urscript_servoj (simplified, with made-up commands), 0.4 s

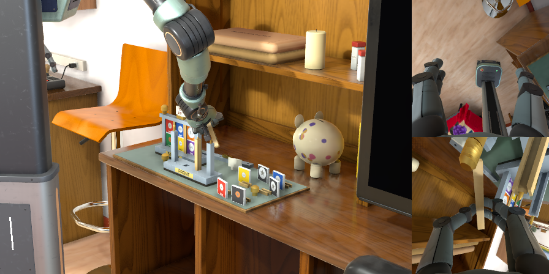R joints -48 40 99 96 18 -168, 331 -465 164, 85 -16 -51, -6 92 -38, 5, tips 0 -12 144, 12 10 146, -12 10 145. L joints 37 -9 68 -7 -106 93, 598 164 285, 0 0 -100, 0 -100 0, 126, tips 0 75 145, 12 -74 147, -12 -74 147. Torso joints 945. Base. Camera -1696 -587 741, 95 6 -29, 6 -100 0
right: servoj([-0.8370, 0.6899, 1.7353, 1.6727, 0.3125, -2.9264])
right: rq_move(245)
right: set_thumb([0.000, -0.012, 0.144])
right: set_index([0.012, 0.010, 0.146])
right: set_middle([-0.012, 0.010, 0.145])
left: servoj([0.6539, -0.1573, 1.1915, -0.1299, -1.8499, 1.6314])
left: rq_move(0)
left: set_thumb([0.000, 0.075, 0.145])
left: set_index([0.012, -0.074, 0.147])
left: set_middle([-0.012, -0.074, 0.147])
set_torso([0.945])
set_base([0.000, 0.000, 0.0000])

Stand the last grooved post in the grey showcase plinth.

right: servoj([-0.7583, 0.3745, 1.7191, 1.4599, 0.4816, -2.8429])
right: rq_move(255)
right: set_thumb([0.000, 0.014, 0.129])
right: set_index([0.012, -0.011, 0.135])
right: set_middle([-0.012, -0.011, 0.134])
left: servoj([0.6548, -0.1575, 1.1896, -0.1301, -1.8489, 1.6317])
set_base([0.000, 0.000, 0.0002])
